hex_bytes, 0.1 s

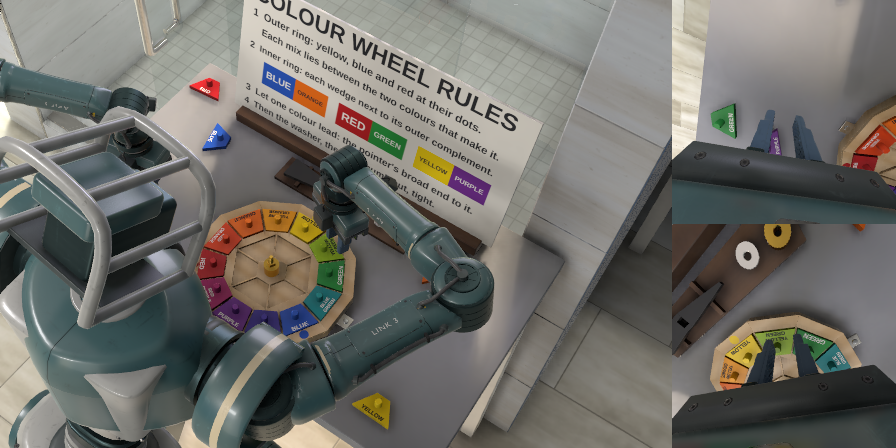R 53 1334 852, -1 100 0, 51 0 -86, 27. L -305 1341 968, 0 100 0, 91 0 -42, 27. Base. Camera 1401, 3 83 55, 100 -4 0

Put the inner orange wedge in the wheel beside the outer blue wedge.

8FF8C47E6802804821C23800800800800800800C1D800800800
